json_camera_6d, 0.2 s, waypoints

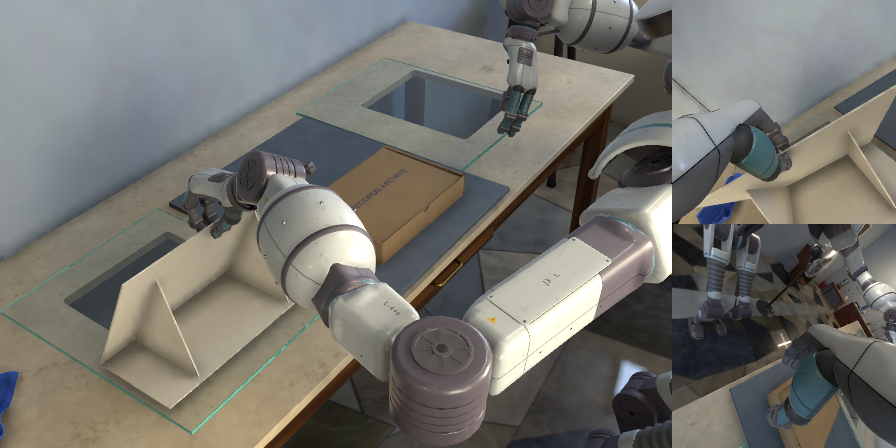R 391 -246 1831, -21 74 64, -8 64 -77, 80, tips 21 8 153, 30 108 155, 6 108 154. L -219 6 1436, -20 67 71, 77 56 -31, 0, tips 22 -51 152, 31 -69 154, 6 -69 154. Base. Camera 1102, -4 -81 -59
{"right": {"position": [0.391, -0.246, 1.831], "rotation": [0.973, 0.219, 0.074, -0.085, 0.637, -0.767], "gripper": 0.080, "thumb": [0.021, 0.008, 0.153], "index": [0.030, 0.108, 0.155], "middle": [0.006, 0.108, 0.154]}, "left": {"position": [-0.219, 0.006, 1.436], "rotation": [0.609, -0.485, 0.627, 0.767, 0.562, -0.310], "gripper": 0.000, "thumb": [0.022, -0.051, 0.152], "index": [0.031, -0.069, 0.154], "middle": [0.006, -0.069, 0.154]}, "base": [0.000, 0.000, 0.000]}

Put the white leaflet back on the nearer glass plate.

{"right": {"position": [0.391, -0.246, 1.831], "rotation": [0.973, 0.219, 0.068, -0.087, 0.624, -0.776], "gripper": 0.080, "thumb": [0.021, 0.007, 0.153], "index": [0.030, 0.108, 0.155], "middle": [0.006, 0.108, 0.154]}, "left": {"position": [-0.216, 0.009, 1.435], "rotation": [0.609, -0.486, 0.627, 0.762, 0.577, -0.294], "gripper": 0.000, "thumb": [0.025, -0.076, 0.140], "index": [0.029, -0.051, 0.147], "middle": [0.007, -0.061, 0.149]}, "base": [0.000, 0.000, 0.000]}
